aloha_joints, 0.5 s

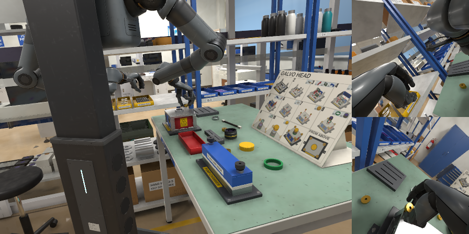R joints 26 45 -71 108 11 -97 130, 462 -197 109, 0 0 -100, 52 -85 0, 27, tips 17 25 123, 25 69 124, 6 68 125, -13 40 66. L joints -10 37 -54 116 -62 -44 88, 436 57 207, 56 -12 -82, -81 14 -57, 12, tips 16 -32 123, 25 -61 124, 6 -61 125, -13 -40 67. Torso joints 861. Base. Camera -687 -522 377, 91 31 -28, 30 -95 -8
[-0.168, 0.653, -0.940, 2.016, -1.080, -0.773, 1.536, 0.13, 0.016, -0.032, 0.123, 0.025, -0.061, 0.124, 0.006, -0.061, 0.125, -0.013, -0.040, 0.067, 0.452, 0.786, -1.236, 1.877, 0.185, -1.697, 2.261, 0.28, 0.017, 0.025, 0.123, 0.025, 0.069, 0.124, 0.006, 0.068, 0.125, -0.013, 0.040, 0.066, 0.861, 0.000, 0.000, 0.000]

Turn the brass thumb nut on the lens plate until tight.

[-0.168, 0.654, -0.939, 2.017, -1.078, -0.773, 1.535, 0.13, 0.016, -0.032, 0.123, 0.025, -0.061, 0.124, 0.006, -0.061, 0.124, -0.013, -0.040, 0.067, 0.537, 1.190, -1.457, 1.997, -0.034, -0.795, 1.614, 0.28, 0.017, 0.025, 0.123, 0.025, 0.068, 0.124, 0.006, 0.068, 0.125, -0.013, 0.040, 0.066, 0.860, 0.000, 0.000, 0.000]
